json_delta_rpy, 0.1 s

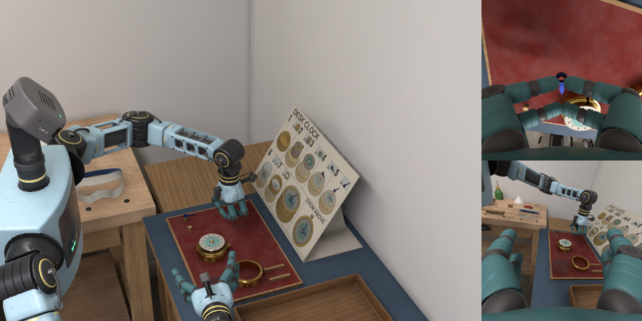R 429 -135 262, -13 99 -7, 97 14 22, 112, tips 19 -66 131, 19 66 131, -19 66 131, -19 -66 131. L 501 285 74, 0 0 -100, 50 -87 0, 4, tips 19 10 109, 19 -11 108, -19 -6 108, -19 6 108. Base. Camera 438 -1214 1277, 5 83 -56, 100 -6 0

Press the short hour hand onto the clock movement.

{"right": {"position": {"x": -0.1, "y": -0.3, "z": 0.0}}, "left": {"position": {"x": -7.6, "y": -14.4, "z": -0.1}, "rotation": {"roll": 0.3, "pitch": 0.0, "yaw": 11.2}, "grip": 0.00}}
